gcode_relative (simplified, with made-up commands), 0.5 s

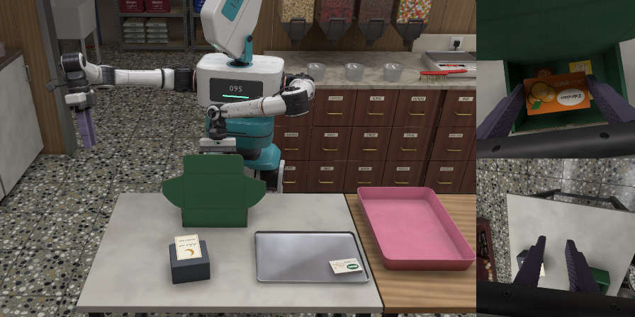R 545 -407 365, 24 18 -95, -96 -13 -27, 32. L 374 -21 148, 35 8 -93, 18 -98 -2, 99. Base. Camera 1755 297 1072, -85 -15 -50, -18 98 1

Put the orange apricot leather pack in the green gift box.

T2 G91 G1 X1.8 Y-10.9 Z-18.0 A-0.3 B-1.3 C0.1 S97.6
